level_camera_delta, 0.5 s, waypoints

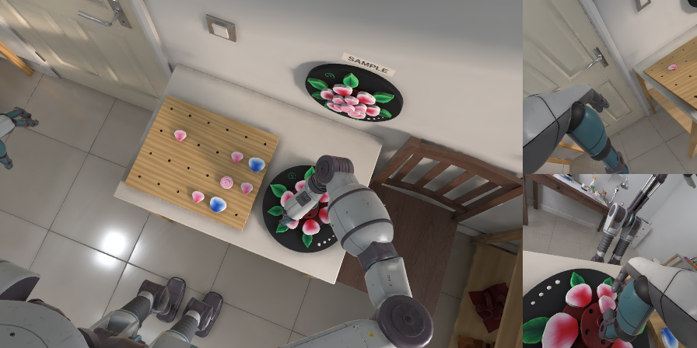R 123 1356 192, -1 100 -1, -82 -1 -57, 22, tips 24 28 133, 25 88 135, 9 54 92. L -701 1176 370, 0 100 1, -36 1 -93, 119, tips 22 14 152, 30 -130 154, 6 -130 154. Base. Camera 1412, 0 97 23, 100 0 0

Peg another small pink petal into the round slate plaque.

R314491531502461500501t500500500i500501501m500501501 L500500500
